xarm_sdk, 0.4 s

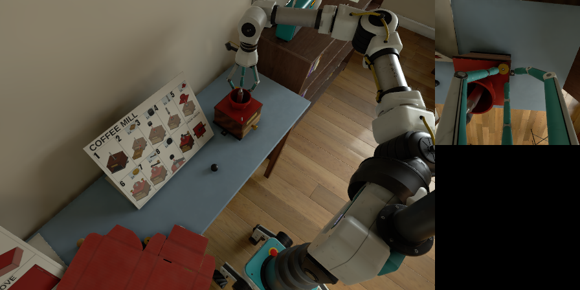R 612 -307 126, 0 1 -100, -33 -94 -1, 39, tips 0 -29 200, 22 12 200, -20 10 199. Base. Camera 150 319 919, 36 -39 -85, -70 -71 3
arm.set_servo_cartesian([612.3, -306.8, 125.8, -179.5, 0.3, -19.1])
arm.set_gripper_position(188)
arm.move_thumb(0.0, -29.5, 200.3)
arm.move_index(21.9, 12.1, 199.6)
arm.move_middle(-20.3, 10.1, 199.3)
base.move(0.0, 0.0, 0.0)

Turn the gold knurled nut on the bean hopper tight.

arm.set_servo_cartesian([649.0, -271.7, 124.7, -179.6, 0.0, 8.7])
arm.set_gripper_position(160)
arm.move_thumb(0.0, -20.8, 199.0)
arm.move_index(20.4, 12.3, 199.1)
arm.move_middle(-20.3, 11.3, 199.1)
base.move(-0.5, -0.8, -0.1)
